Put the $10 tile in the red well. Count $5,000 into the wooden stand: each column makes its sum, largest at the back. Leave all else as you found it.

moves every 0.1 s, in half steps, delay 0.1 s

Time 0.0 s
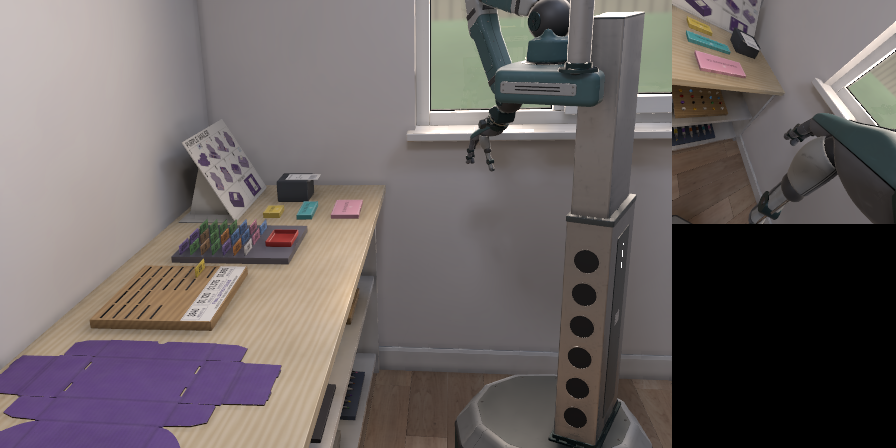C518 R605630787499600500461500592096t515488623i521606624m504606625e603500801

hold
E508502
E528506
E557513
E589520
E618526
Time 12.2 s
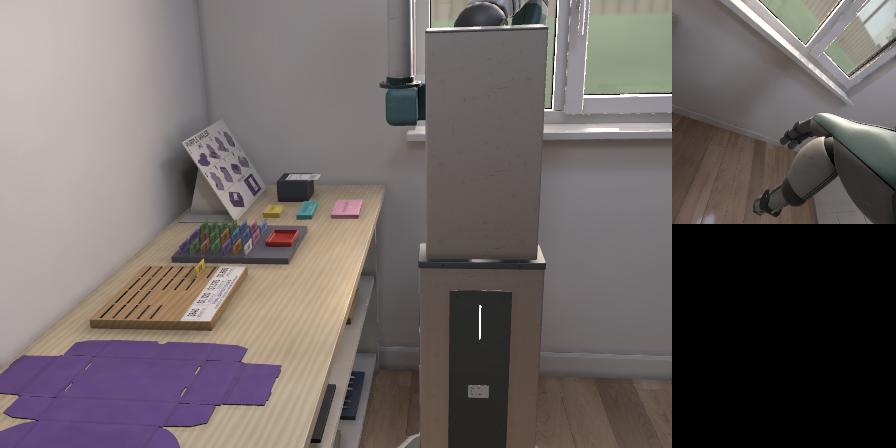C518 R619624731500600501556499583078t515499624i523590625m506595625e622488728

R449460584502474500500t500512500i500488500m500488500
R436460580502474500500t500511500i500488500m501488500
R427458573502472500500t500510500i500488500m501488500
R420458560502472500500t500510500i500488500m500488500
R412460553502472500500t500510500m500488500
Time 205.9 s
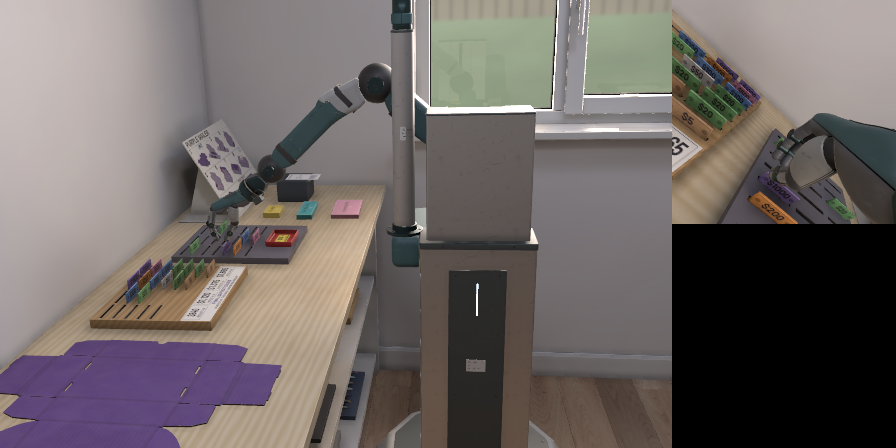C518 R416656716483598503403483514010t515534625i524559626m506559626e523556702

B518500500
B508500500
hold
hold
R500518500
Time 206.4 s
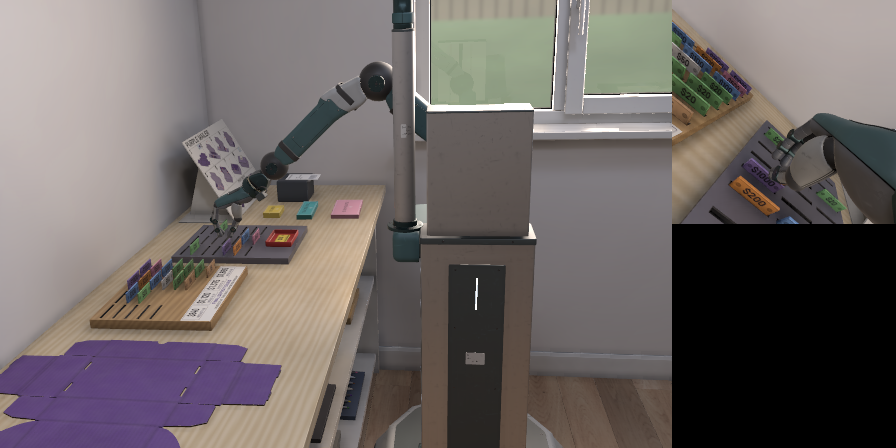C518 R417656722483598503403483514010t515534625i524559626m506559626e524556710

R502534500
R500534500
R500526500
R500512500
hold
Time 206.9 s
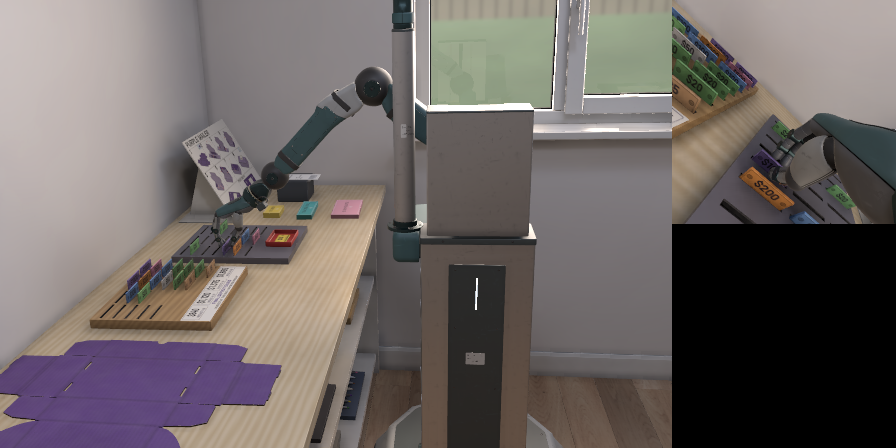C518 R417663722483598503403483514010t515534625i524559626m506559626e521559710

R502500500
Rt500506500i500494500m500494500
hold
Rt500506499i499493499m500494499
Rt500502499i499497499m500499499
R500492500t501506498i499497499m500498498
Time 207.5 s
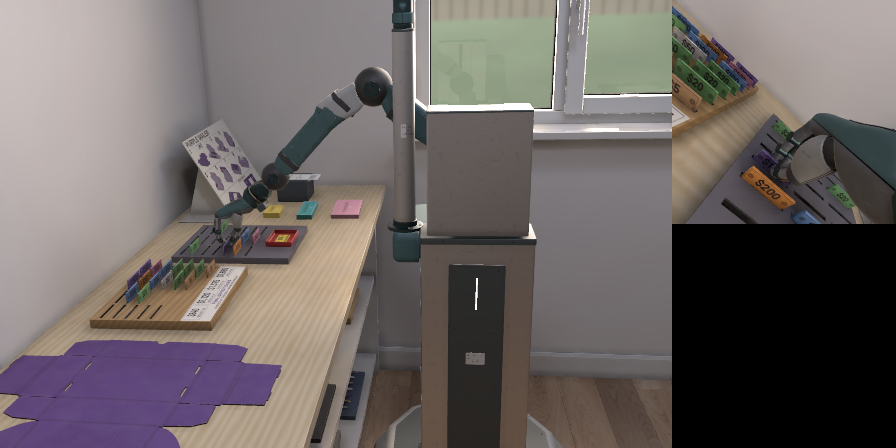C518 R417663722483598503403483514001t515538625i524554626m506554626e521559710

R500480500t501508497m500497498
R496458503500500498500i499497499
R487436506
R468442517501500496500t501506498i499496498
R442468532505498495500
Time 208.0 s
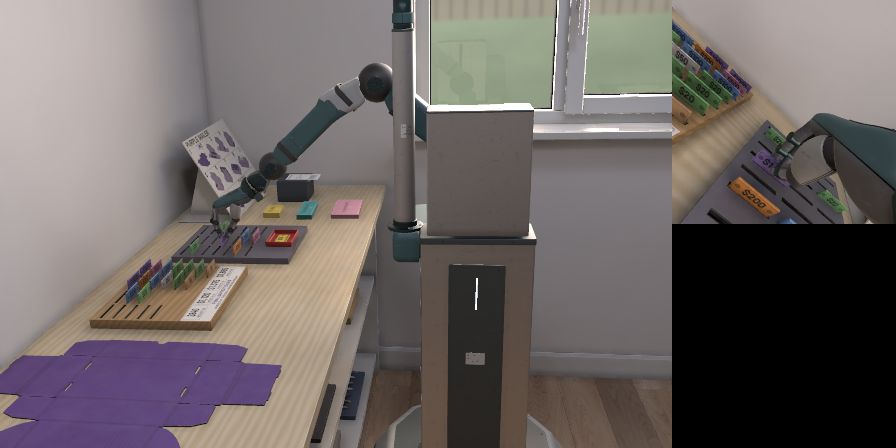C518 R416654723484599503402483514000t515540624i524554626m506554625e524556710

R425494543505498495500
R420502546505500495500
R422500545503500495500
R420498548504500497500
R420500548506498501500
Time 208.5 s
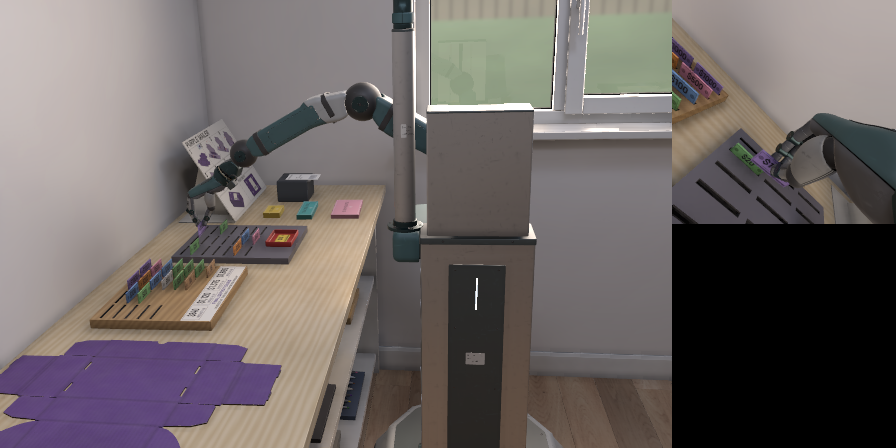C518 R397650734489599506401489513000t515539624i524553625m506554625e513571715

R424502545507498509500
R440502535506500511500
R470500518503500508500
hold
hold
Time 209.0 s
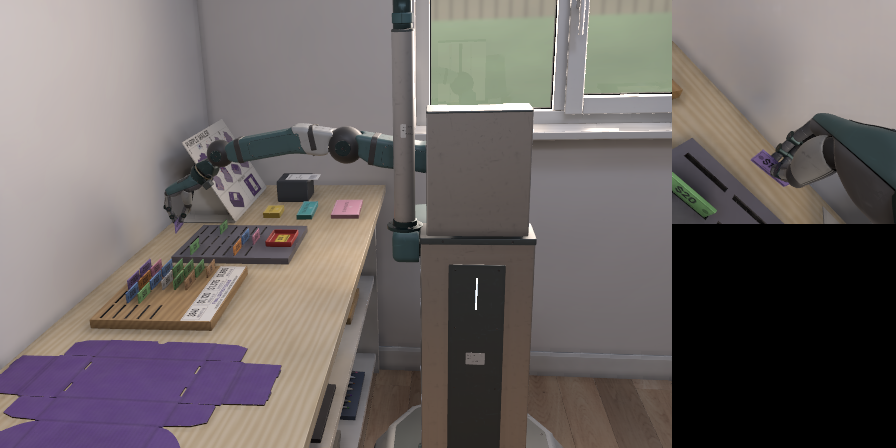C518 R380651743486598511402485512000t515539624i524553625m506554625e503598719

R500500500
B499500500
B493500500
B483500500
B473500500
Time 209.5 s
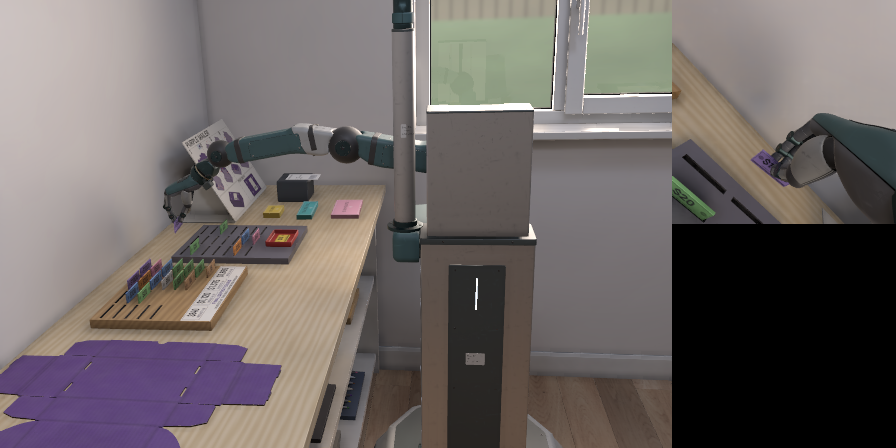C518 R380650743485598511402484512000t515539624i524553625m506554625e503597718

B464500500
B456500500
B449500500
B443500500
B439500500
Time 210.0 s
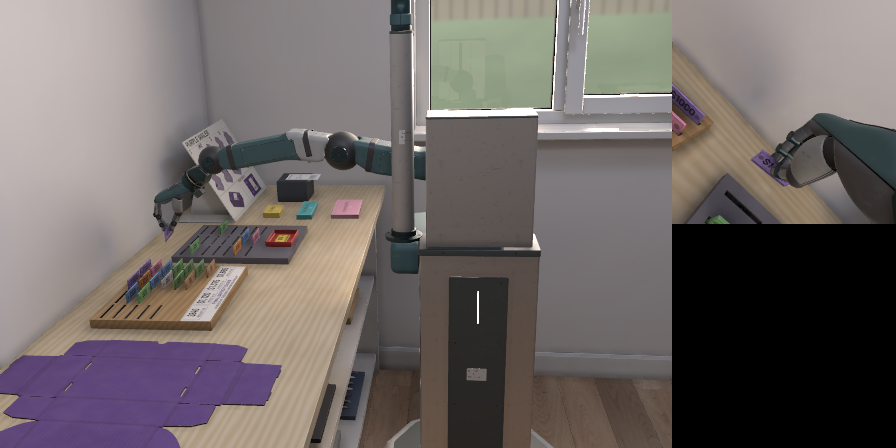C518 R377650722485598511402484512000t515539624i524553625m506554625e500597697

Ri500497499 B435500500
B433500500
B432500500
B433500500
B435500500
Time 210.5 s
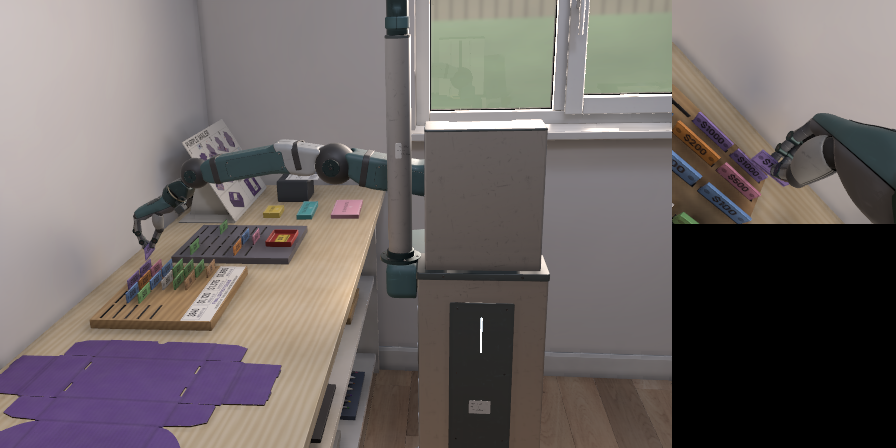C518 R372650686485598511402484512000t515539624i524553625m506554625e495597662

B439500500
B444500500
B450500500
B457500500
B465500500
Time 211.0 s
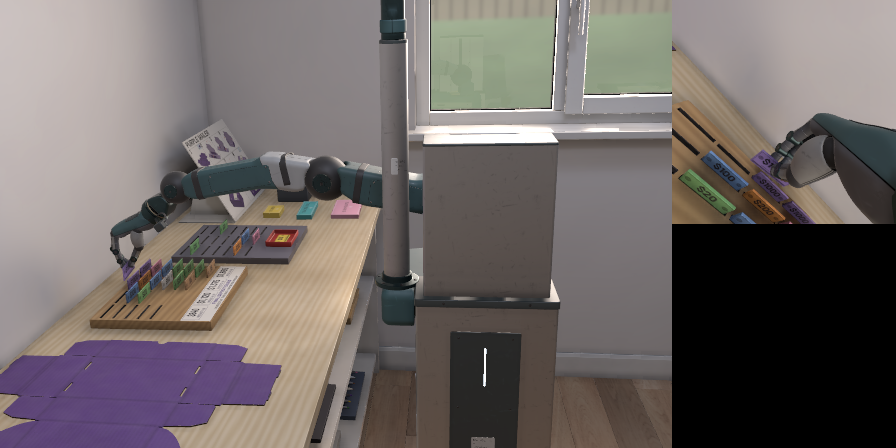C518 R367650654485598511402484512000t515539624i525553625m506554625e490597630

B474500500
B483500500
hold
hold
hold
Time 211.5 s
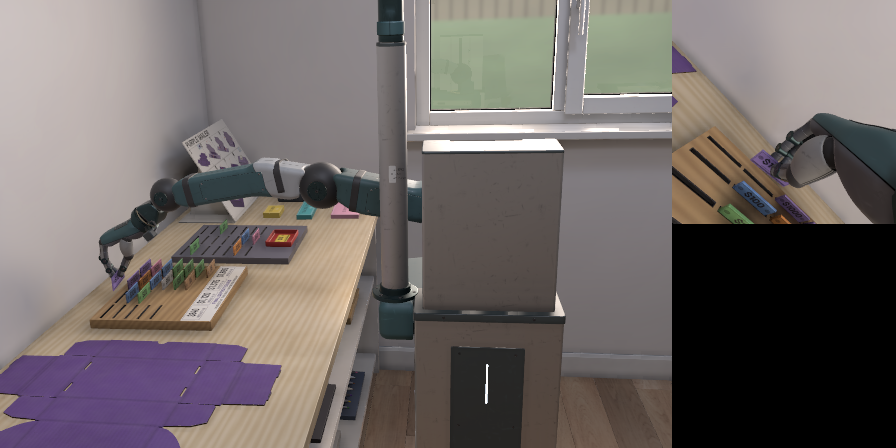C518 R366650641485598511402484512000t515539624i525553625m506554625e489597617

hold
hold
hold
R508518513498504502500
R513536522497506505500
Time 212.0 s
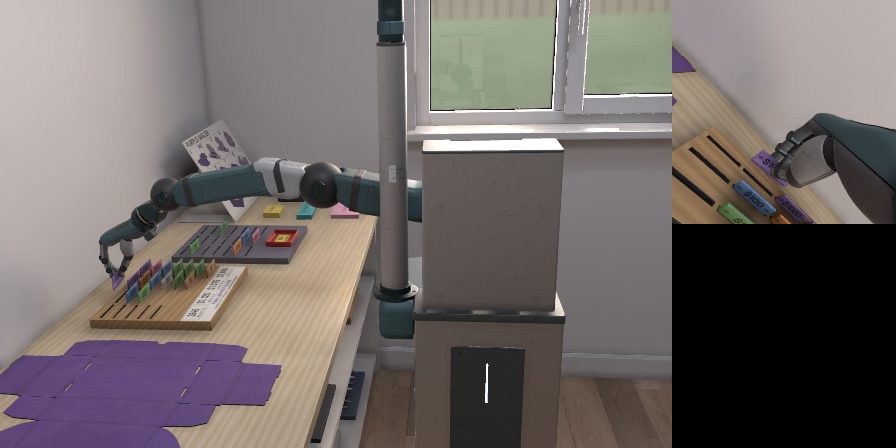C518 R366650642485598511402484512000t515539624i525553625m506554625e489597617

R506534517499504504500
R495526507
R490522501
R490516499
R494510497
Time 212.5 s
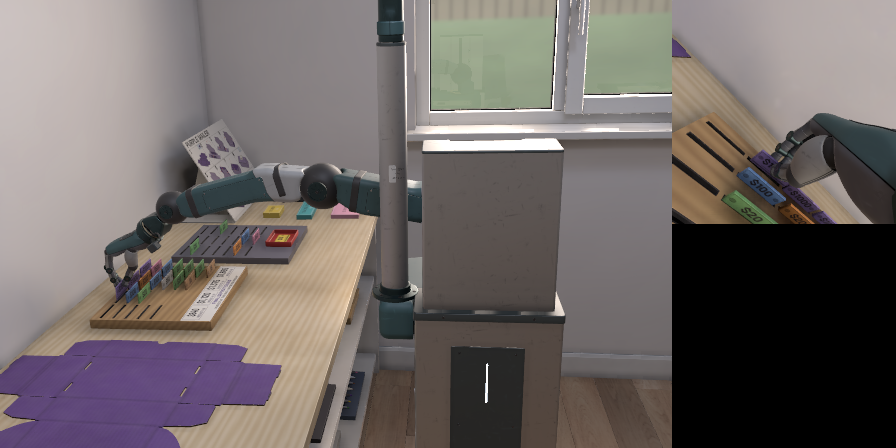C518 R366659645483598510403482515000t515539624i525553625m506554625e489599619

R497506496
R500508498
R500514498
R500510500
hold
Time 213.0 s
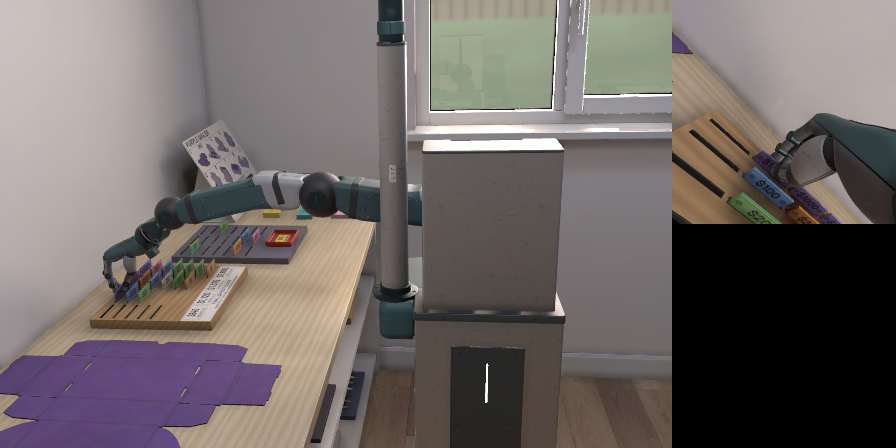C518 R365662645483598510403482515000t515539624i525553625m506554625e488603619

hold
hold
Rt500503499i499499500m500499500
Rt501500500i500500501m500499500
Rt500498500i500502500m500502500
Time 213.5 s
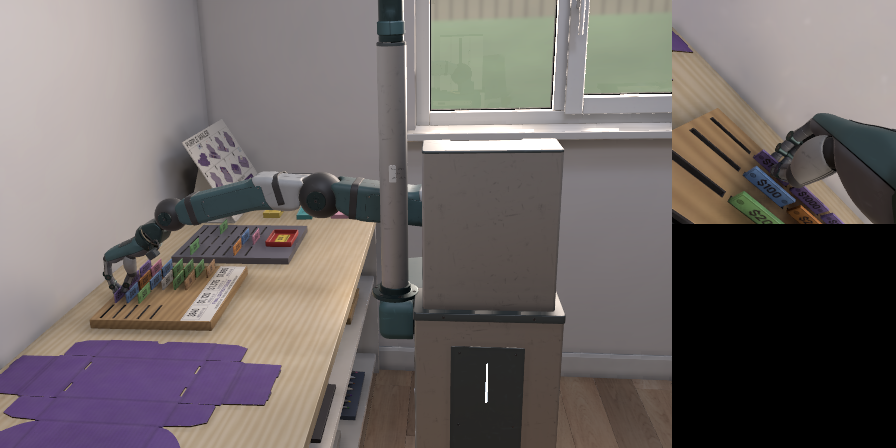C518 R365662645483598510403481515000t515539624i524554625m506554625e488603619

Rt500496500i500504500m500504500
Rt500497500
Rt500499500i500503500
Rt500499500
hold
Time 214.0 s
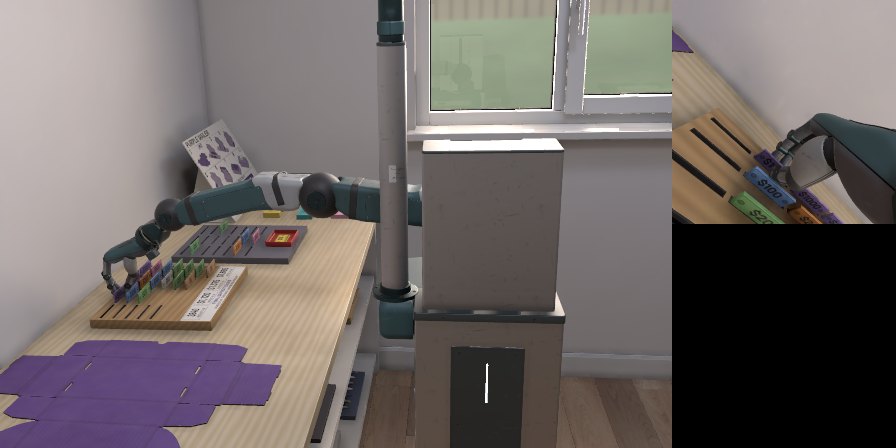C518 R365662645483598510403481515007t514536624i524558626m507558626e488603619

R500492500i500501500
R500478500
R512470488498500500500
R534472469496500501500
R552476452496500501500
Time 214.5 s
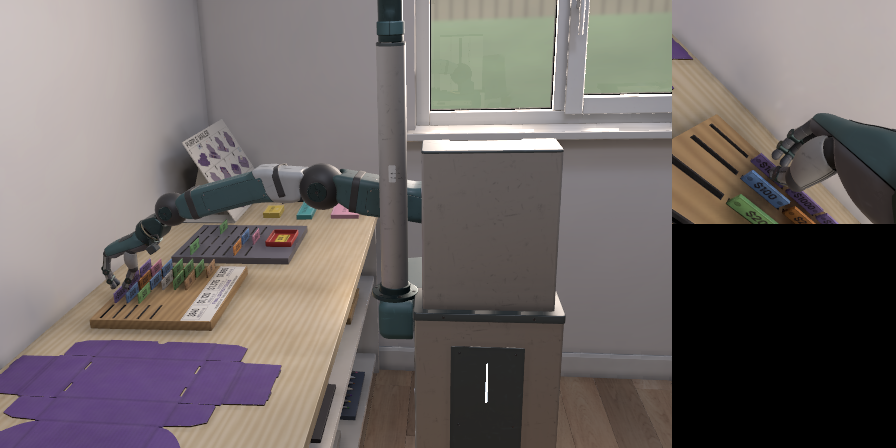C518 R366659644483598510403481515009t514535624i524559626m507558626e489598618

R566488440494498499500
R573498431494498497500
R575500429494498499500
R566500438494498499500
R537500462
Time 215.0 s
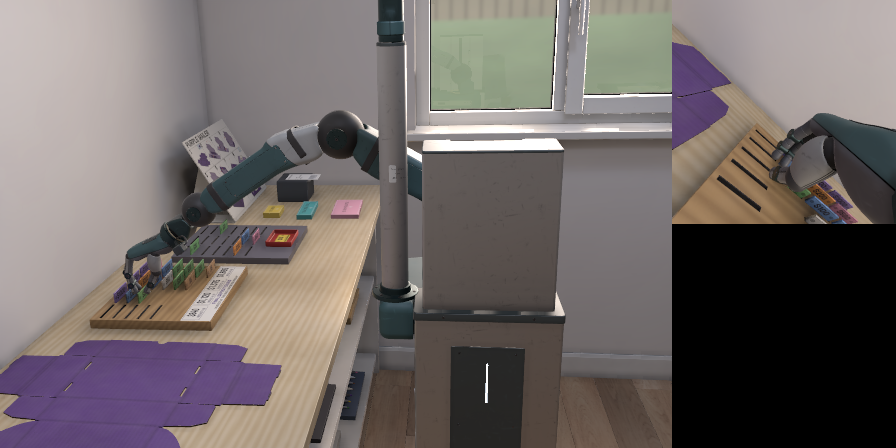C518 R385655626481598504403481514009t515535624i524559626m507558626e499570611

R510502488
hold
hold
hold
B505500500
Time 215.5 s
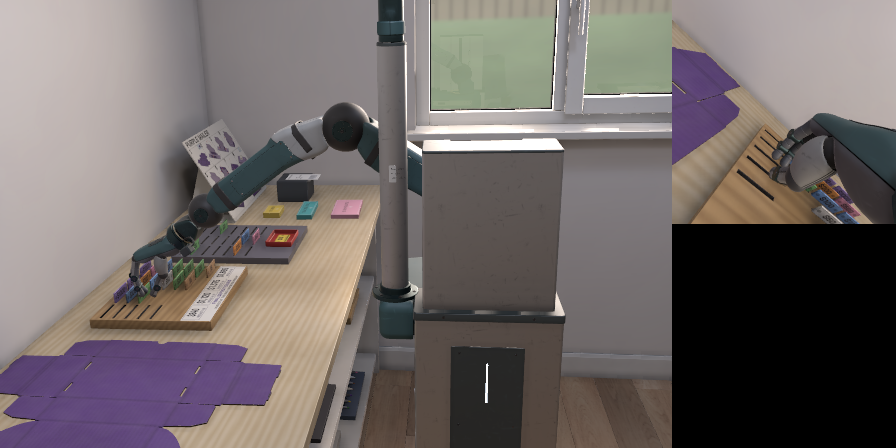C518 R388655623482598503403482514009t514535624i524559626m507558626e502565610

B512500500
B520500500
B527500500
B533500500
B540500500
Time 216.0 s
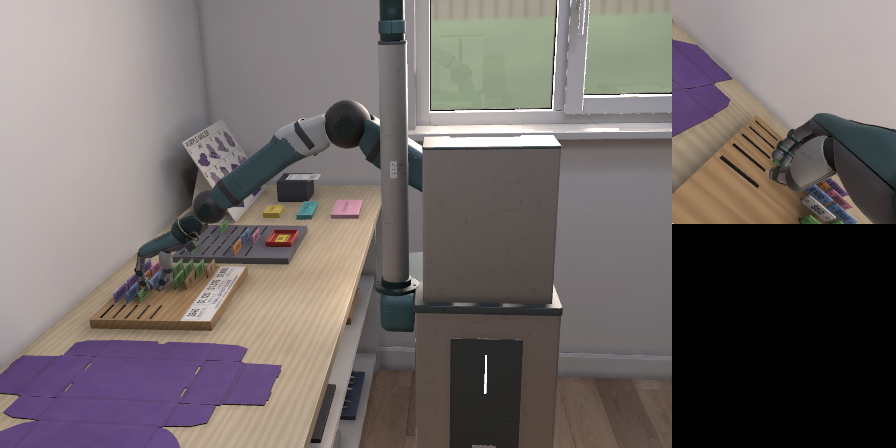C518 R389656633483598503403482514009t515535624i524559626m507558626e503565618

B546500500
B552500501
B556500501
B561500500
B564500500
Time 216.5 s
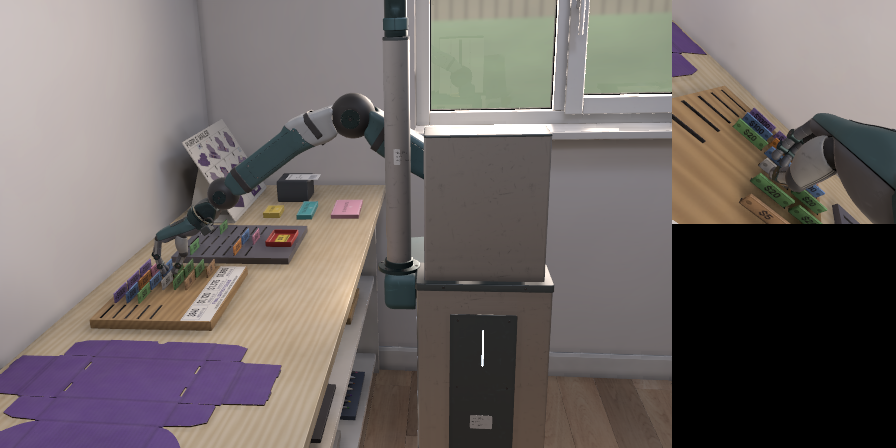C518 R393656660483598503403482514009t515535624i524559626m507558626e506565643

B567500500
B570500500
B571500500
B570500501
B570500501
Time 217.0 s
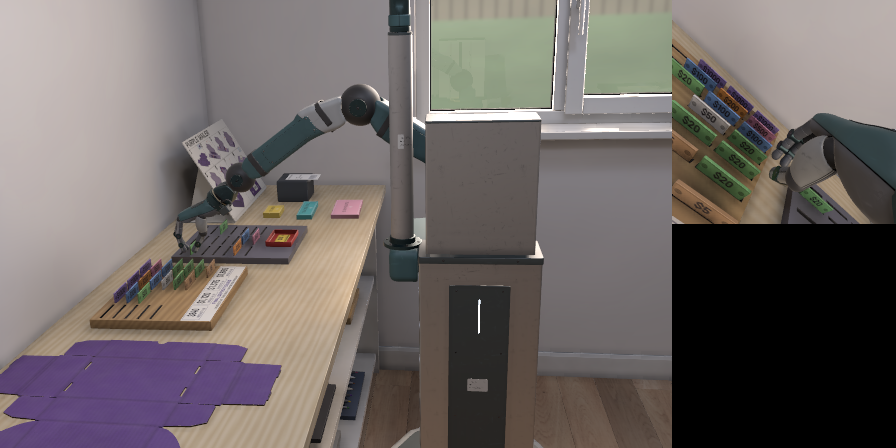C518 R398656697483598503403482514009t514535624i524559626m507558626e511565680

B569500501
B568500500
B565500500
B561500500
B556500500
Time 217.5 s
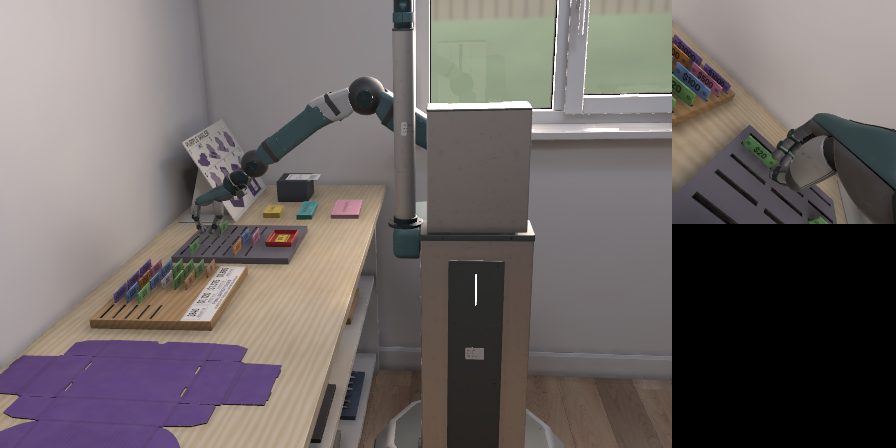C518 R403656734483598503403482514009t514535624i524559626m507558626e516565718

B552500500
B547500500
B540500500
B534500501
B527500501
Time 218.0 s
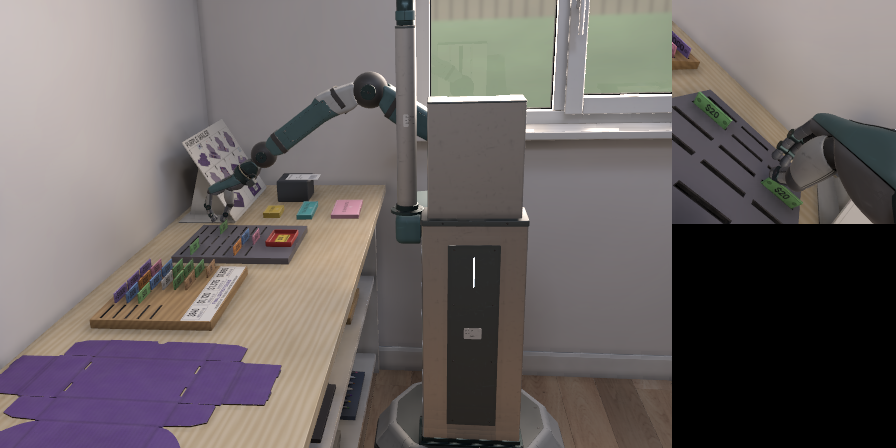C518 R407656759483598503403482514009t514535624i524559626m507558626e520565745

B520500500
B513500500
hold
hold
hold
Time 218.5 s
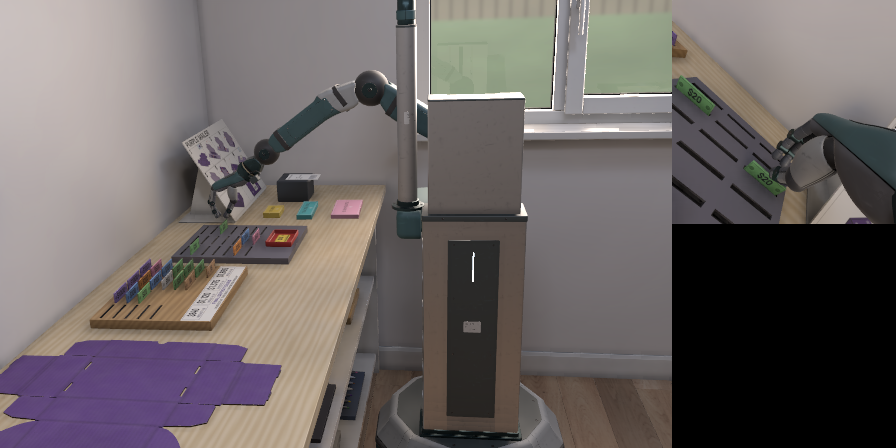C518 R408656767483598503403482514009t514535624i524559626m507558626e521565754

hold
hold
hold
R503518506
R504534512500502500500
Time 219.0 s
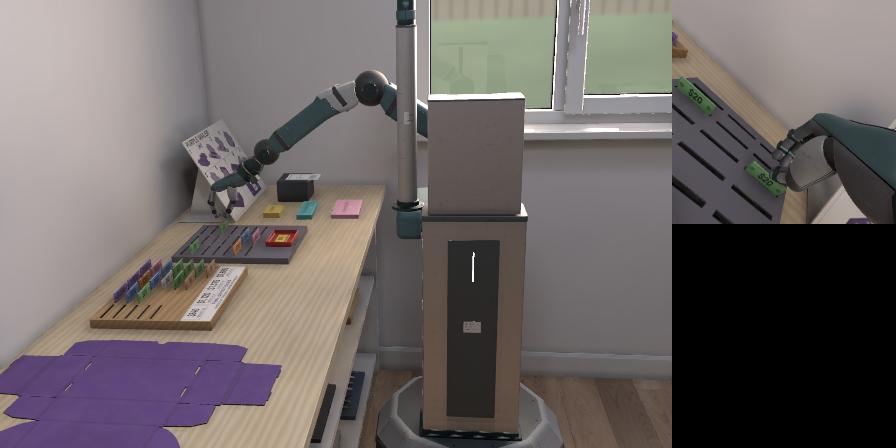C518 R408656767482598503403482514009t515535624i524559626m507558626e521565754

R503536508
R501526504
R500514502
hold
hold
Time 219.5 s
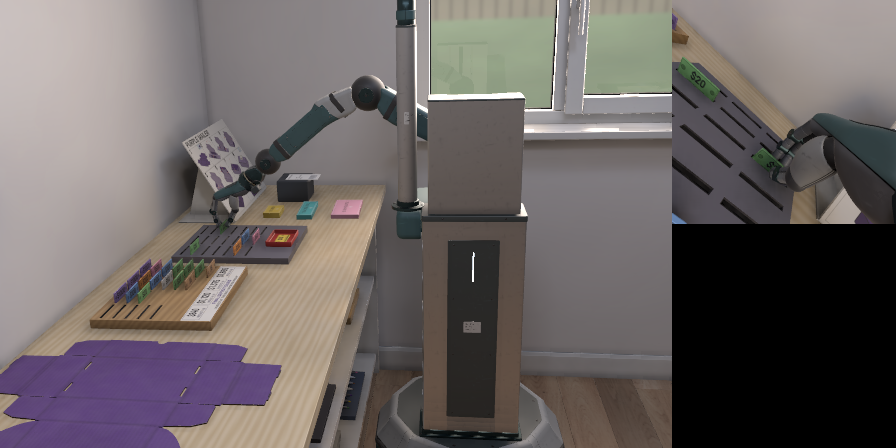C518 R408663768483598503403482515009t514535624i524559626m507558626e519569755

Rt501504501i499494500m500494500
hold
Rt500505500i500493500m500494500
Ri500497499m500499499
Rt501506498i499497498m500498498
Rt501508497i499497498m499497498
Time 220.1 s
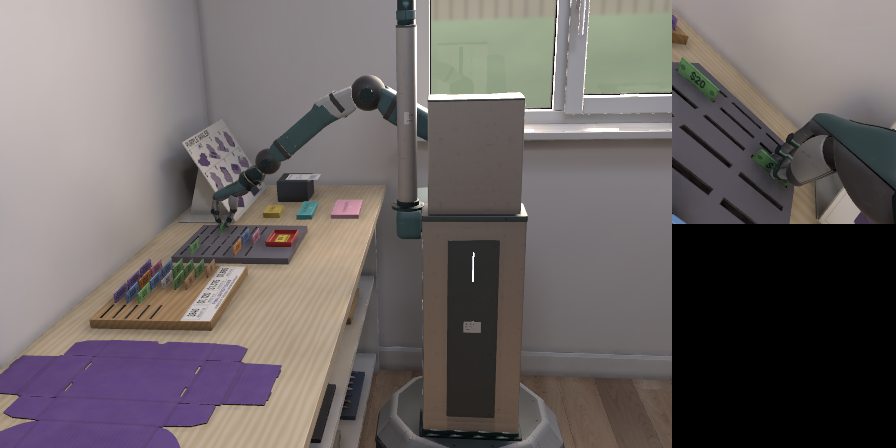C518 R408663768483598503403482515000t515538625i524553626m507553626e519569755

R502492500
R502480500t501507498i499496499m499496499
R503458504502500498500
R506436513503498492500
R515438534507498489500
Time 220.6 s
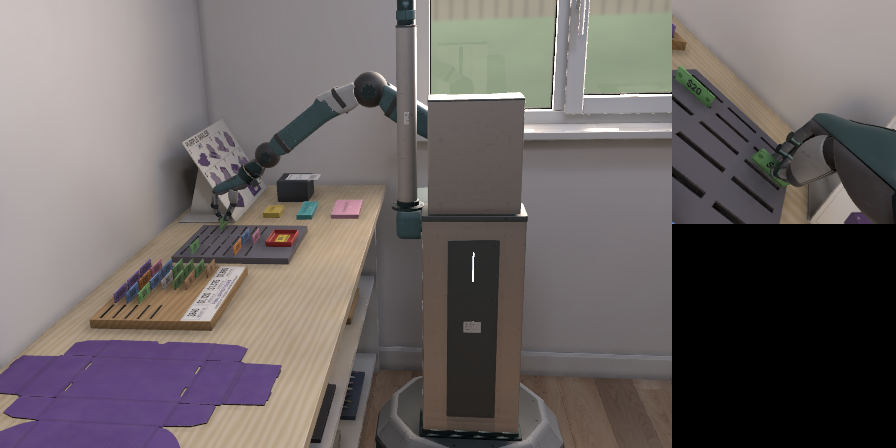C518 R409657769484599504402484514000t515539625i524553626m506553626e521566755

R529470563510498487500
R526494561509498491500
R512500533
R503498508502500498500
hold
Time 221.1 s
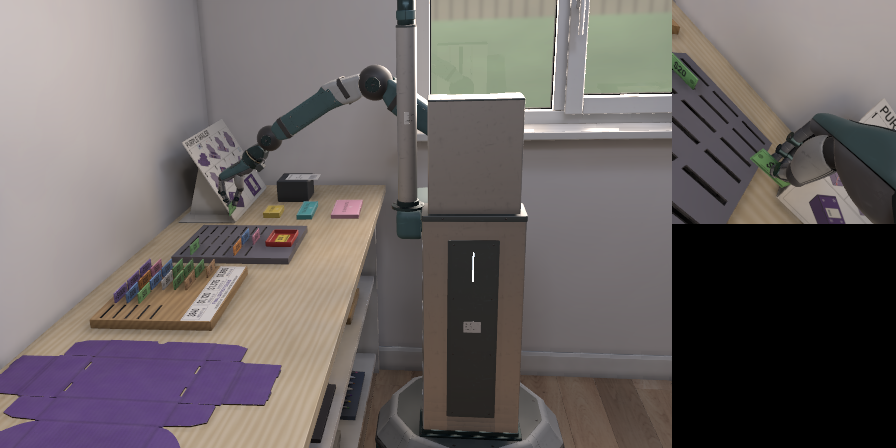C518 R413651780491599509401490512000t515539625i524553626m506553626e525562758

hold
B499500500
B494500500
B487500500
B479500500
